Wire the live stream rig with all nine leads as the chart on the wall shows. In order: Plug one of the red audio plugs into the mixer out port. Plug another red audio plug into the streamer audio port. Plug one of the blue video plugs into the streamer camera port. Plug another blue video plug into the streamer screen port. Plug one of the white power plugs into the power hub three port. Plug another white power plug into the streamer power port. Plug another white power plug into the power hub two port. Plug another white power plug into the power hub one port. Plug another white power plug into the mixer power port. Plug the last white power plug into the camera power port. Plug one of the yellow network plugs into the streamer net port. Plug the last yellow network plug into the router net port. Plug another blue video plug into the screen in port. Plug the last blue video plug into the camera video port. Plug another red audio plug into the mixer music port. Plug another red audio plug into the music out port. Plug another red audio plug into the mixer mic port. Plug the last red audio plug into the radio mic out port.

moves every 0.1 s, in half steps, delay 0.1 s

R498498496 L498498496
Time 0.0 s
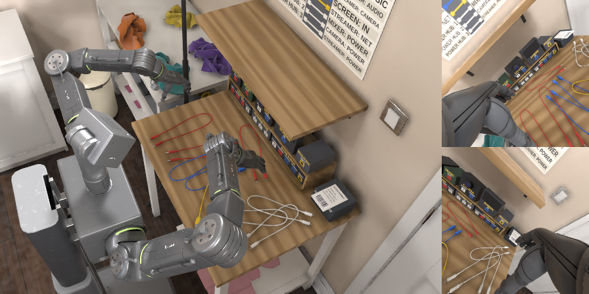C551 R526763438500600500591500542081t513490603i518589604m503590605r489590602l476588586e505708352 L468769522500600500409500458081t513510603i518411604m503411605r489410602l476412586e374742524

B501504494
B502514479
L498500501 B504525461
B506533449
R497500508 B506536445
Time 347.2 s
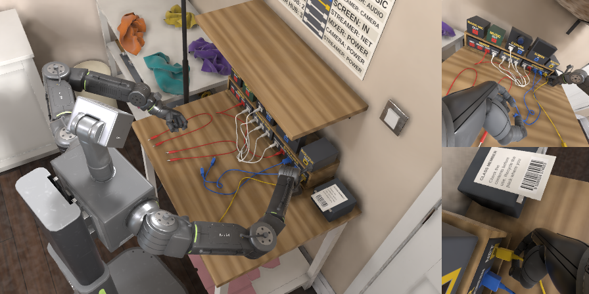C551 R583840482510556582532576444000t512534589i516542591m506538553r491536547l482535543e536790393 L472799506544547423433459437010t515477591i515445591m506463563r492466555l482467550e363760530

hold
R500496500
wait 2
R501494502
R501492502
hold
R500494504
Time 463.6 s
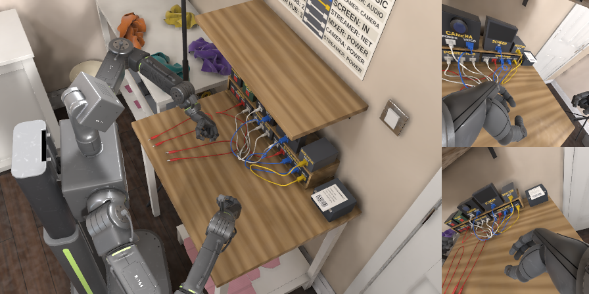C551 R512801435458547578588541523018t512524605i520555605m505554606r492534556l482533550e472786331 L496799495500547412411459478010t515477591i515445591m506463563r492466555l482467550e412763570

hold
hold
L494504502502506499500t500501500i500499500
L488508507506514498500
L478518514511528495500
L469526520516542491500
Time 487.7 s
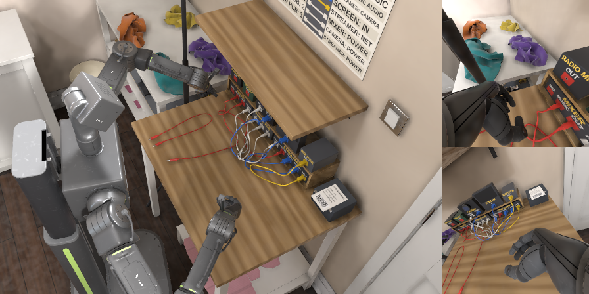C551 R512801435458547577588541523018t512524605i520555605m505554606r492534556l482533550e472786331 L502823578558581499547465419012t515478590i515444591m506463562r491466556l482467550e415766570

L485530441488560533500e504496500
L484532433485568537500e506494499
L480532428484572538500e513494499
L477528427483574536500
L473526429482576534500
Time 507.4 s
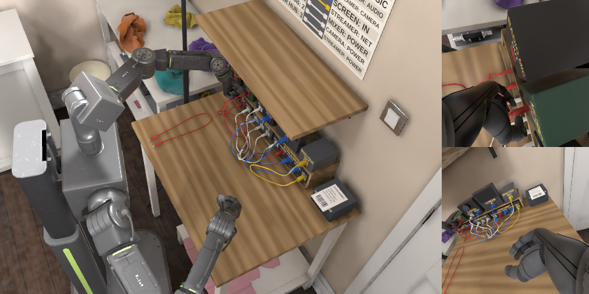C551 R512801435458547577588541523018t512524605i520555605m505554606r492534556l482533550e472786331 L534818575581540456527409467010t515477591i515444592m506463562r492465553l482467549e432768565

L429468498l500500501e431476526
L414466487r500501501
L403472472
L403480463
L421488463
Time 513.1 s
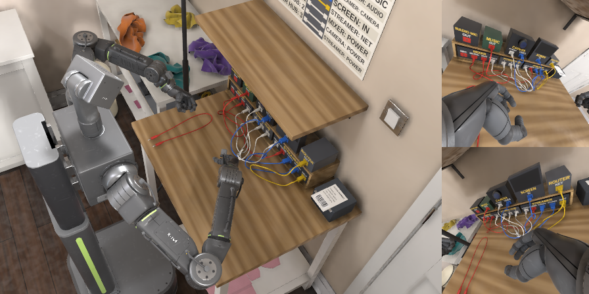C551 R508801478439547564579541545018t512524605i520555605m505554606r492534556l482533550e496787367 L477802532524547415420460455010t515477591i515444592m506463562r492466555l482467550e376766582

R497548499e501550502 L497550499e502548499
R499560498e500560500 L499560498e503558501
R499564498e501564502 L500564500e503562501
R499558498e501562502 L499556498e502562499
R497540499e501548502 L497540499e500548500
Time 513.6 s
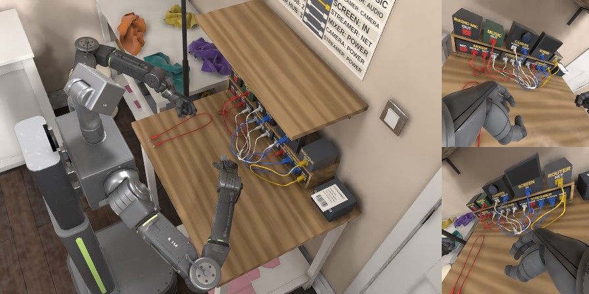C551 R508811478439547564579541545018t512524605i520555605m505554606r492534556l482533550e496798367 L477812532524547415420460455010t515477591i515444592m506463562r492466555l482467550e376776582

Re502528504
hold
hold
hold
hold
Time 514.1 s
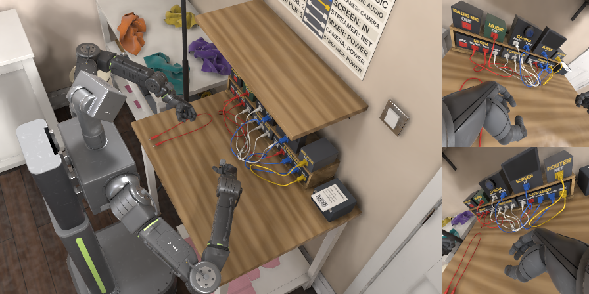C551 R508815478439547564579541545018t512524605i520555605m505554606r492534556l482533550e496801367 L477816532524547415420460455010t515477591i515444592m506463562r492466555l482467550e376780582

L494502501502508499500t499502500i499499500
L487506501506516499500
L475510502514534498500t500501500
L462514503520548496500
L454518505525562491500
L448520505528570488500
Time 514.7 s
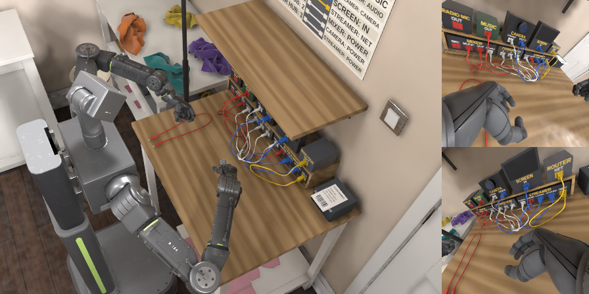C551 R508815478439547564579541545018t512524605i520555605m505554606r492534556l482533550e496801367 L473818533509553416413463467012t514478591i514443592m506463562r492466555l482467550e375780582

L446522506527576486500
L443520505525578483500
L445520504524576481500
L445520504521576478500
L447520503518574477500
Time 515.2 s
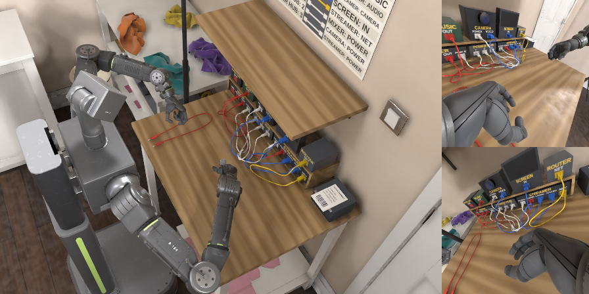C551 R508815478439547564579541545018t512524605i520555605m505554606r492534556l482533550e496801367 L461823534477568430403476508012t514478591i514443592m506463562r492466555l482467550e376782582

L447520503516574476500
L447520503512574473500e507502501
L447522503510576472500e507502501
L447522503507576471500e507502501
L448522505505574472500
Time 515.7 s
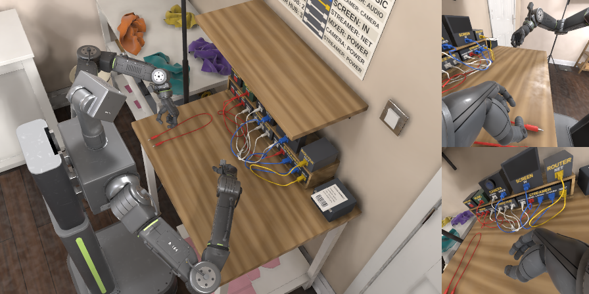C551 R508815478439547564579541545018t512524605i520555605m505554606r492534556l482533550e496801367 L451827536461579453416489553012t514478591i514443592m506463562r492466555l482467550e376783582

L453530503502568475500
L460538502501556478500
L472552501500540485500
L483560501500524491500
L491556500
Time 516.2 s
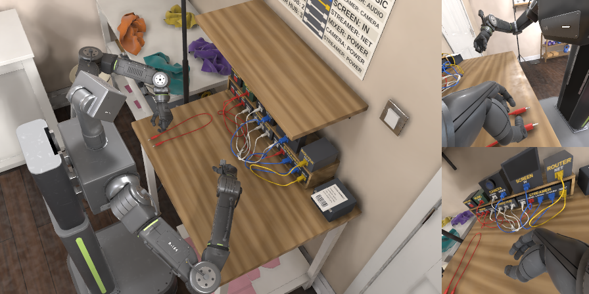C551 R508815478439547564579541545018t512524605i520555605m505554606r492534556l482533550e496801367 L443835537459586471441500581012t514478591i514443592m506463562r492466555l482467550e378785582

L496544500
L497526499
hold
hold
hold
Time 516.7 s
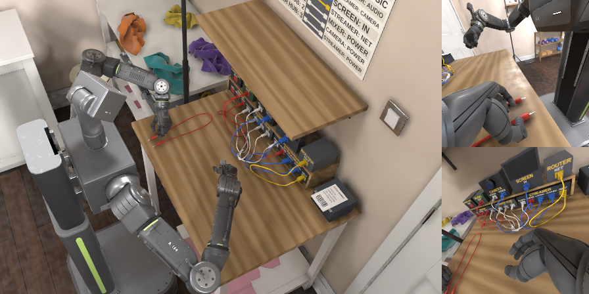C551 R508815478439547564579541545018t512524605i520555605m505554606r492534556l482533550e496801367 L442842537458587472444500583012t514478591i514443592m506463562r492466555l482467550e379787582

hold
L497508499
L496516500499500498500
L494526501
L494530502501500497500
L496530502
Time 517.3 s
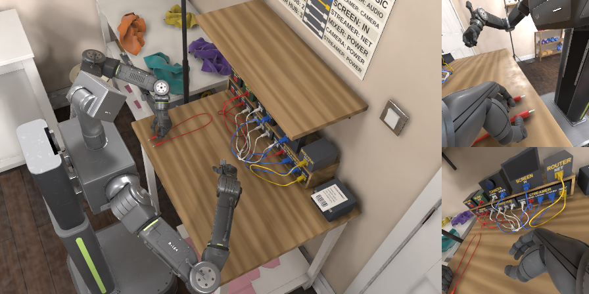C551 R508815478439547564579541545018t512524605i520555605m505554606r492534556l482533550e496801367 L442845537459587472444500583012t514478591i514443592m506463562r492466555l482467550e378788582

L498524501
L499516498
hold
R500500500
R500500500
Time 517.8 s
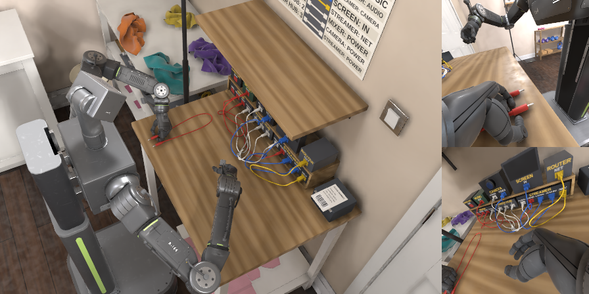C551 R507815478439547564579541545018t512524605i520555605m505554606r492534556l482533550e496801367 L442848537460587473444500583012t515478590i514444591m506463562r492466555l482467550e379789582

Lt499501500
Lt498501500i500499501
Lt499497500i500502501
L497502499t499495501i500504501
hold
Li500504500
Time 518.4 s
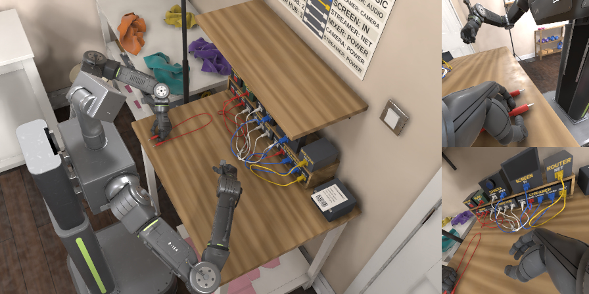C551 R508815478439547564579541545018t512524605i520555605m505554606r492534556l482533550e496801367 L442848537460587473444500583008t515476590i515446591m506463562r492466555l482467550e379789582

L496502502i501505500
Lt499498500
L497502499t499498500i501505500
Lt499497500i500505500
Lt499500499i500501499
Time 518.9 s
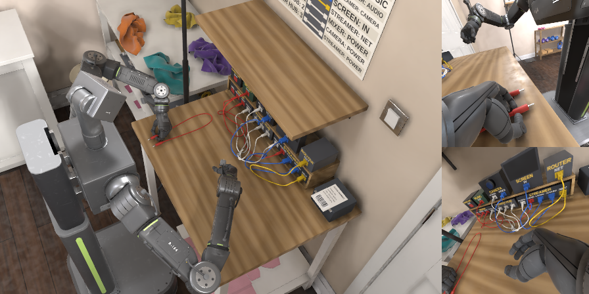C551 R508815478439547564579541545018t512524605i520555605m505554606r492534556l482533550e496801367 L442848538460587473444500583003t516473590i516452592m506463562r492466555l482467550e379789582

Lt500496497i501504497m500500499r500500499l501500499
Lt500492495i501507495m500500497r500500497l501500498
Lt500489496i502510495
L497496499t500491497i501508496m500500497l500500498
L497490499t500492497i501507497m500500497r500500498l500500498
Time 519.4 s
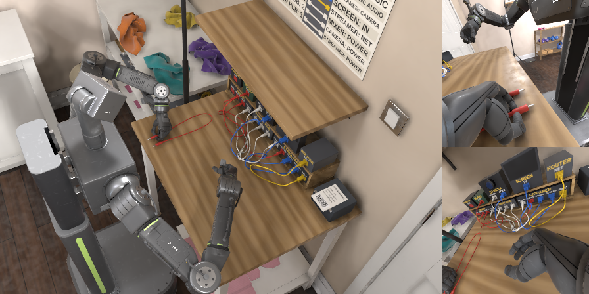C551 R508815478439547564579541545018t512524605i520555605m505554606r492534556l482533550e496801367 L442848537460587473444500583001t515472589i516454590m506463559r492466553l483467548e379789582

L497476499t501491496i502508496r500500498
L499460498t500495498i501505498m500500497r500500498l500500498
L500436500501498502500t500497499i500504499r500500498
L502420499502496504500i499504498m500500498r500500498l500499498
L507418501502490510500t501496498m500500498
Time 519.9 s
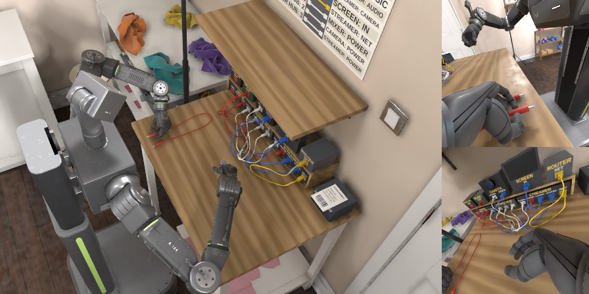C551 R508815478439547564579541545018t512524605i520555605m505554606r492534556l482533550e496801367 L442841538460587473444500583001t515472590i516453592m506463555r492467550l482467545e377786582

L512430502505484515500t501494497i501506496r499499498l500499498
L518454505508476523500t501493497i501507496m500499498e515480504
L520474506510470528500t501492497l500499499
L523486508512466532500t501493497r500499499
L526492509513466534500t501496498i501504498
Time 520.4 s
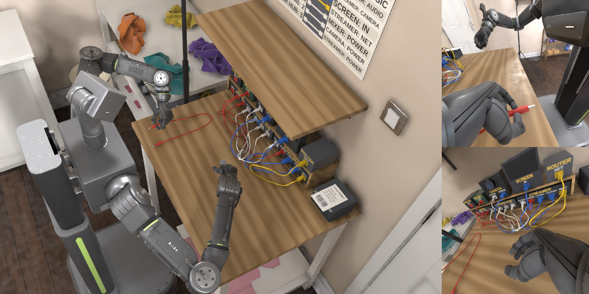C551 R508815478439547564579541545018t512524605i520555605m505554606r492534556l482533550e496801367 L444830538452583470434488574001t515472590i516454591m506462553r491466548l482465543e379783583

L527496508514464533500r500499500
L527498508514464533500r500499500
L528500510516462532500
L528500510515462530500
L528502510517462530500
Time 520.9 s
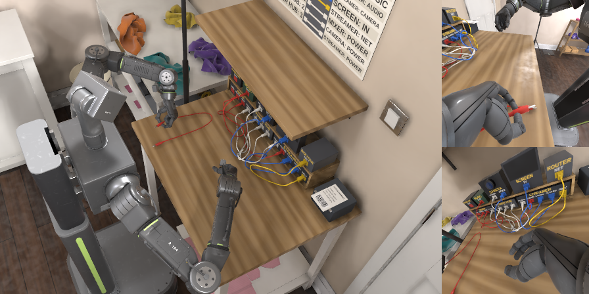C551 R508815478439547564579541545018t512524605i520555605m505554606r492534556l482533550e496801367 L449830540442574465423466554002t515472590i516454591m506462553r492464547l482465543e386782583

L528502510517460530500e529476502
L529502511518460527500e531470502
L530502513517460525500e531466502
L530504513519460524500e532472497
L531506515519460524500e532472497
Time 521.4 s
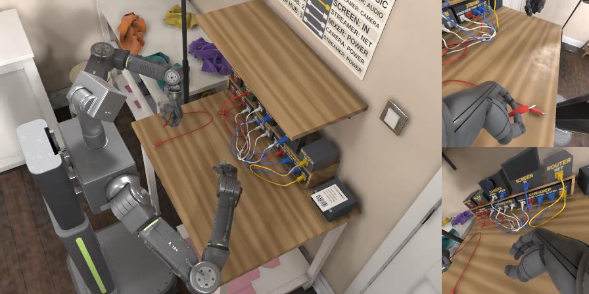C551 R508815478439547564579541545018t512524605i520555605m505554606r492534556l482533550e496801367 L455830542439566456421446528002t515472590i516454591m506462553r492464547l482465543e392778583

L529506516518460522500e532472497
L531506515520460522500e535470496
L531506517520458520500
L531506517521458519500e533474495
L530508520521458517500e530468494
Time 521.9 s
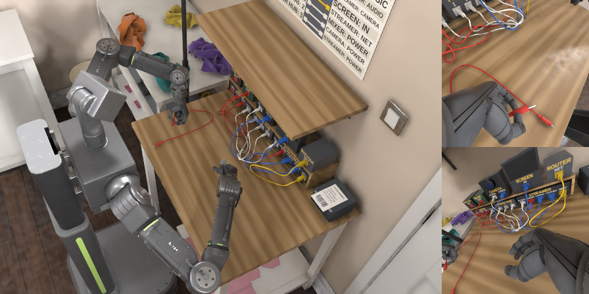C551 R508815478439547564579541545018t512524605i520555605m505554606r492534556l482533550e496801367 L462831545442563448427432499002t515472590i516454591m506462553r492464547l482465543e398773583

L531508521522458516500
L532508523522456515500
L532508523522456515500
L532508523523456512500
L531508526523456512500
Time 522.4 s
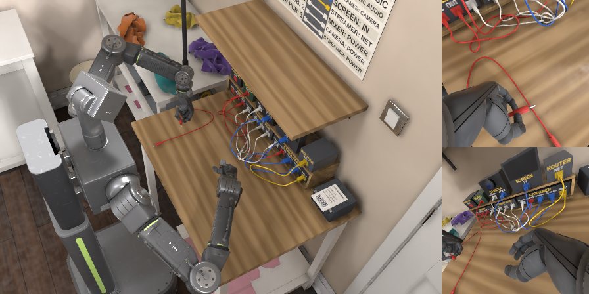C551 R508815478439547564579541545018t512524605i520555605m505554606r492534556l482533550e496801367 L468833549451564441440426469002t515472590i516454591m506462553r492464547l482465543e404768581

L532508528524456509500
L532508530523456508500
L533508531525456507500
L533506531524454505500e532482488
L534506533524454505500
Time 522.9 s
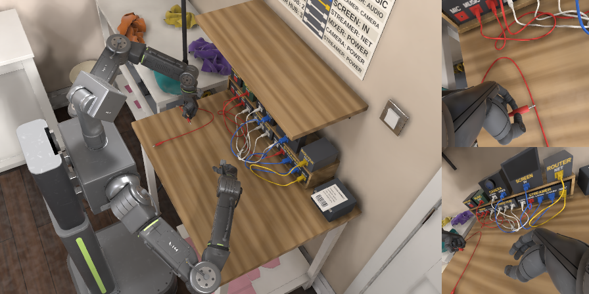C551 R508815478439547564579541545018t512524605i520555605m505554606r492534556l482533550e496801367 L475835555465571439458430443002t515472590i516454591m506462553r492464547l482465543e409766580

L532504534525454502500t500495498
L533504536524456500500t500496499
L531502537525456498500t500495498
L532502538525456498500t501496499
L532500538524456496500t501495498
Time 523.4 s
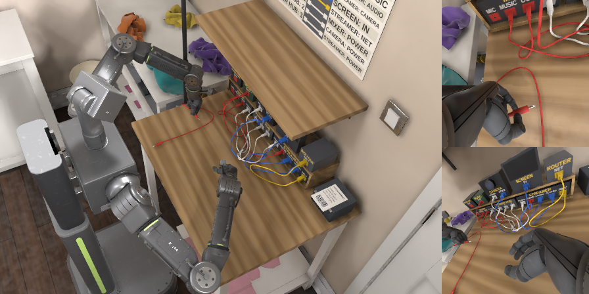C551 R508815478439547564579541545018t512524605i520555605m505554606r492534556l482533550e496801367 L483837562482580443480440423002t515472590i516454591m506462553r492464547l482465543e414763578

L533500540524456496500t501496498
L531498541525456493500t501495498
L531496541526456491500t501494497i501505497e527488486
L530494544526456489500t501493497i501506496e524484485
L530492544525458487500t501492497i501507496
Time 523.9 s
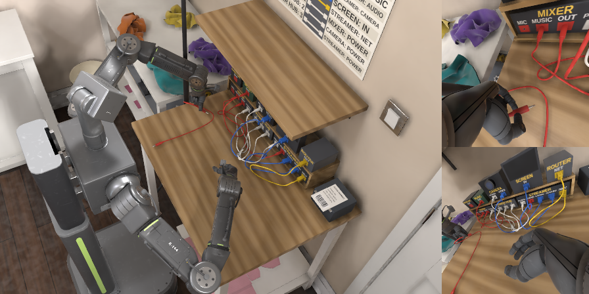C551 R508815478439547564579541545018t512524605i520555605m505554606r492534556l482533550e496801367 L490837571500589454503454411002t515472590i516454591m506462553r492464547l482465543e419761575

L531490546524458485500t501491496i501508495
L533488545526458484500t501490496i502509495
L531488546525458483500t501491496i502508496
L530484544525460483500t501490495i502509495
L528482545524460481500
